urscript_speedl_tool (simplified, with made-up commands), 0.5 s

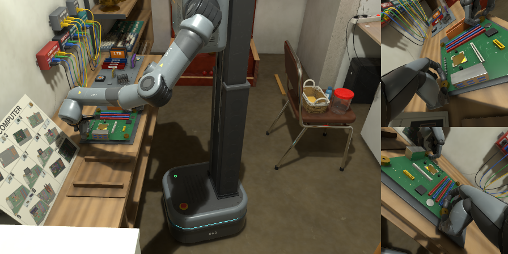R -269 841 1256, -1 100 0, -100 -1 -7, 5, tips 16 31 107, 25 62 109, 6 44 64, -13 42 57. L -450 842 1069, -1 100 0, 25 0 -97, 5, tips 16 -32 107, 25 -62 109, 6 -44 64, -13 -41 57. Base. Camera 872, 0 60 80, 100 0 0

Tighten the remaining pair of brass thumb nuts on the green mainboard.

right: speedl(in_tool([0.001, -0.002, -0.001, 0.00, 0.00, 0.69]), a=5)
right: rq_move(255)
right: set_thumb([0.000, 0.000, 0.000])
right: set_index([0.000, 0.000, 0.000])
right: set_middle([0.000, 0.000, 0.000])
right: set_ring([0.000, 0.000, 0.000])
left: speedl(in_tool([0.000, -0.005, -0.002, 0.01, 0.00, 0.70]), a=5)
left: rq_move(255)
left: set_thumb([0.000, 0.000, 0.000])
left: set_index([0.000, 0.000, 0.000])
left: set_middle([0.000, -0.002, -0.001])
left: set_ring([0.000, 0.000, 0.000])
set_base([0.000, 0.000, 0.000])
